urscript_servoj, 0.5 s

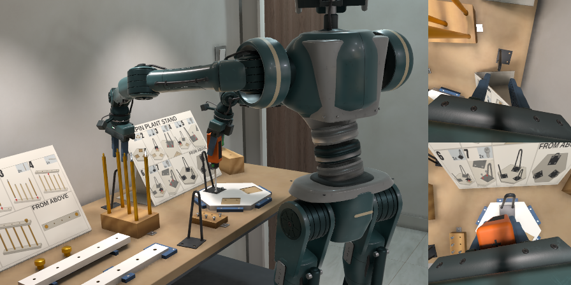R joints 65 -4 -77 68 -129 77 -149, 512 126 180, 27 19 -94, 62 -78 2, 42. L joints 85 51 -102 58 -87 66 114, 582 449 195, 16 4 -99, 95 28 16, 40. Torso joints 502. Base. Camera -1093 923 647, 87 -43 -24, -46 -89 -4
servoj([1.1330, -0.0753, -1.3524, 1.1817, -2.2536, 1.3405, -2.6073]) # right
rq_move(158) # right
servoj([1.4877, 0.8858, -1.7824, 1.0145, -1.5265, 1.1594, 1.9971]) # left
rq_move(161) # left
set_torso([0.502])
set_base([0.000, 0.000, 0.0000])

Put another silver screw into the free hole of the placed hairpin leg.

servoj([1.1202, -0.0822, -1.3591, 1.1509, -2.2537, 1.3182, -2.6145]) # right
rq_move(181) # right
servoj([1.4856, 0.8795, -1.7811, 1.0023, -1.5229, 1.1610, 1.9903]) # left
